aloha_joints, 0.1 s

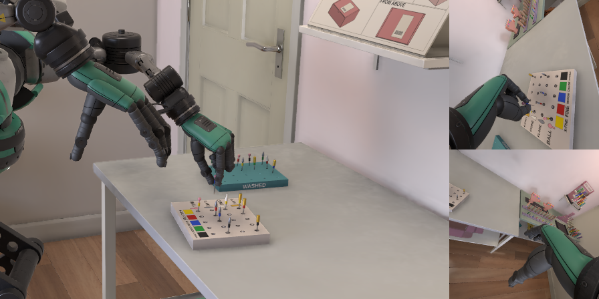R joints 69 130 -32 123 119 -65 9, 370 -419 294, 0 0 -100, 100 0 0, 96, tips 15 -12 123, 21 106 124, 4 106 125, -13 107 122, -28 104 102. L joints 105 39 -92 116 54 -68 46, 537 26 100, 17 15 -97, -82 57 -6, 0, tips 15 -36 124, 16 -53 126, 7 -44 72, -10 -40 64, -21 -39 58. Torso joints 160. Camera 438 -1421 614, 8 95 -30, 100 -7 4
[1.838, 0.677, -1.602, 2.020, 0.935, -1.183, 0.801, 0.00, 0.015, -0.036, 0.124, 0.016, -0.053, 0.126, 0.007, -0.044, 0.072, -0.010, -0.040, 0.064, -0.021, -0.039, 0.058, 1.208, 2.264, -0.553, 2.153, 2.085, -1.131, 0.158, 1.00, 0.015, -0.012, 0.123, 0.021, 0.106, 0.124, 0.004, 0.106, 0.125, -0.013, 0.107, 0.122, -0.028, 0.104, 0.102, 0.160]

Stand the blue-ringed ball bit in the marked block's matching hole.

[1.807, 0.568, -1.625, 2.011, 0.857, -1.240, 0.932, 0.00, 0.015, -0.037, 0.123, 0.016, -0.052, 0.125, 0.007, -0.044, 0.072, -0.010, -0.040, 0.064, -0.021, -0.039, 0.058, 1.205, 2.263, -0.552, 2.154, 2.083, -1.130, 0.160, 1.00, 0.015, -0.012, 0.123, 0.021, 0.106, 0.124, 0.004, 0.106, 0.125, -0.013, 0.107, 0.122, -0.028, 0.104, 0.102, 0.160]
